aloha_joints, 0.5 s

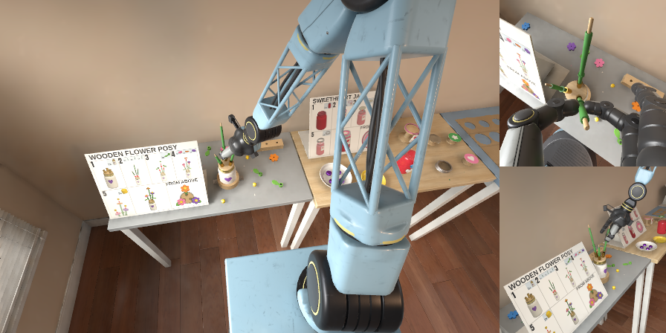R joints 10 30 24 135 -11 -11 80, 615 174 238, 42 30 -85, 51 -86 -5, 4, tips 0 -17 157, 30 94 177, 0 11 159, -30 102 174. Torso joints 659. Base. Camera 12 194 980, 57 -8 -82, -13 -99 0
[0.168, 0.519, 0.417, 2.360, -0.199, -0.198, 1.403, 0.03, 0.000, -0.017, 0.157, 0.030, 0.094, 0.177, 0.000, 0.011, 0.159, -0.030, 0.102, 0.174, 0.659, 0.000, 0.000, 0.000]

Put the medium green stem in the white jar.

[0.145, 0.539, 0.398, 2.357, -0.189, -0.218, 1.394, 0.00, 0.000, -0.010, 0.154, 0.030, 0.094, 0.177, 0.000, 0.001, 0.153, -0.030, 0.108, 0.169, 0.659, 0.000, 0.000, 0.000]
